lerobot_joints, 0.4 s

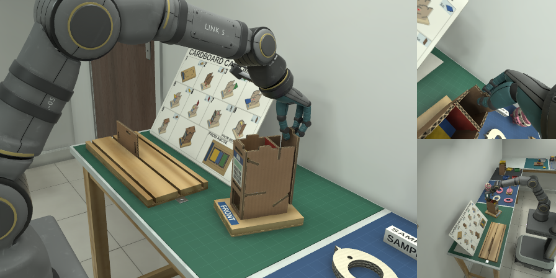R joints 6 24 10 83 -17 35 22, 617 7 164, 3 2 -100, 99 -17 3, 2, tips 13 31 105, 18 46 105, 3 45 106. Torso joints 486. Base. Camera 34 -547 473, 52 76 -38, 83 -56 3
{"j1.pos": 6.5, "j2.pos": 24.4, "j3.pos": 10.0, "j4.pos": 83.3, "j5.pos": -17.4, "j6.pos": 35.3, "j7.pos": 22.3, "grip.pos": 3, "thumb_x.pos": 12.6, "thumb_y.pos": 30.8, "thumb_z.pos": 105.0, "index_x.pos": 17.7, "index_y.pos": 46.5, "index_z.pos": 105.5, "middle_x.pos": 3.4, "middle_y.pos": 44.7, "middle_z.pos": 105.7, "t1.pos": 486.4, "forward.pos": 0.0, "left.pos": 0.0, "turn_left.pos": 0.0}

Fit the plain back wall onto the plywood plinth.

{"j1.pos": 7.4, "j2.pos": 24.3, "j3.pos": 10.8, "j4.pos": 84.0, "j5.pos": -16.4, "j6.pos": 34.7, "j7.pos": 20.5, "grip.pos": 0, "thumb_x.pos": 12.6, "thumb_y.pos": 35.0, "thumb_z.pos": 103.9, "index_x.pos": 17.6, "index_y.pos": 43.8, "index_z.pos": 104.5, "middle_x.pos": 3.5, "middle_y.pos": 42.3, "middle_z.pos": 104.9, "t1.pos": 486.4, "forward.pos": 0.1, "left.pos": 0.0, "turn_left.pos": 0.0}
